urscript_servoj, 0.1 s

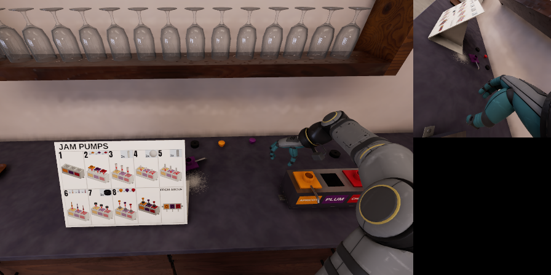R joints 64 27 45 87 18 63 -81, 493 -130 175, 0 -1 -100, 65 76 -1, 48, tips 13 9 105, 18 70 106, 4 70 106. Torso joints 578. Base. Camera 25 155 662, 78 -3 -63, -4 -100 0
servoj([1.1209, 0.4784, 0.7852, 1.5198, 0.3139, 1.0954, -1.4202])
rq_move(104)
set_thumb([0.013, 0.009, 0.105])
set_index([0.018, 0.070, 0.106])
set_middle([0.004, 0.070, 0.106])
set_torso([0.578])
set_base([0.000, 0.000, 0.0000])

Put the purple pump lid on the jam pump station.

servoj([0.9657, 0.4661, 0.7946, 1.5427, 0.3007, 0.9818, -1.2633])
rq_move(102)
